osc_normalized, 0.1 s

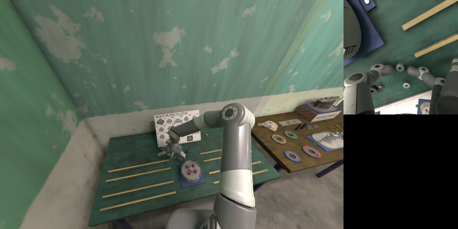R 547 151 11, -1 0 -100, 29 96 0, 31, tips 0 -28 158, 30 125 157, 0 26 160, -30 122 159. Base. Camera 26 159 865, 78 2 -63, 3 -100 0

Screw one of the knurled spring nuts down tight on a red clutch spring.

[0.000, 0.000, -0.016, 0.000, 0.000, 0.000, 0.59, 0.000, 0.000, 0.000, 0.000, 0.000, 0.000, 0.000, 0.000, 0.000, 0.000, 0.000, 0.000, 0.000, 0.000, 0.000]
